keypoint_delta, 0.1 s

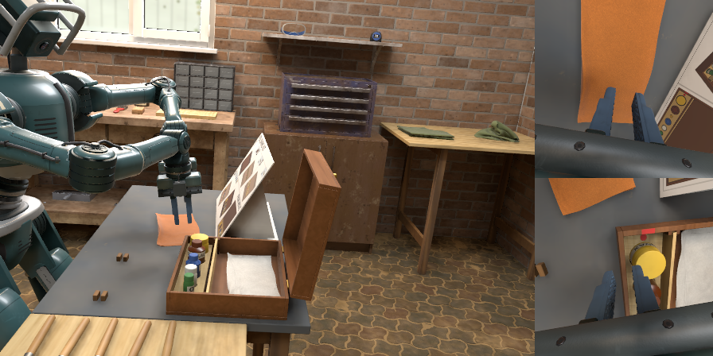R -188 485 1223, 12 99 1, 98 -12 17, 22. L -230 500 1428, 10 100 0, 98 -10 17, 22. Base. Camera 1404, 2 28 96, 100 -7 0

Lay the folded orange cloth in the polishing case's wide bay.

R473501539482500497490504501 L469505537494501504485498500 B500500500
